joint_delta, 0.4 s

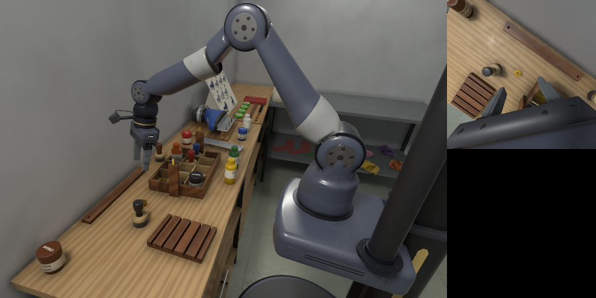R joints -4 49 69 10 56 -58, 621 73 156, 10 15 -98, 84 -55 0, 68. Torso joints 544. Base. Camera 146 635 564, 29 -84 -45, -93 -35 5

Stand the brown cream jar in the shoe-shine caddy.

R406528451521481584500 B500500500
